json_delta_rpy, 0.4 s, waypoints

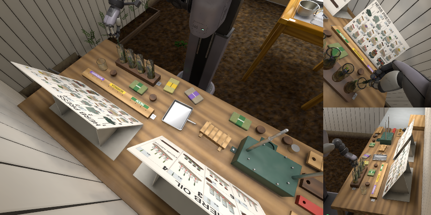R 458 -260 182, 0 0 -100, 100 0 0, 2, tips 12 32 105, 20 46 105, 5 45 105, -8 35 50. Base. Camera 863 277 652, -40 -28 -87, -58 82 0

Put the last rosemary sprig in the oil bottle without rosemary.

{"arm": {"position": {"x": 0.5, "y": -2.1, "z": -41.8}, "rotation": {"roll": 0.0, "pitch": -0.1, "yaw": 0.1}, "grip": 0.00, "thumb": {"thumb_x": -1.3, "thumb_y": 4.3, "thumb_z": -1.3}, "index": {"index_x": -0.4, "index_y": -0.9, "index_z": 0.1}, "middle": {"middle_x": 0.0, "middle_y": -2.0, "middle_z": -1.1}, "ring": {"ring_x": 0.0, "ring_y": 0.0, "ring_z": 1.5}}, "base": {"forward": 0.0, "left": 0.1, "turn_left": 0.0}}
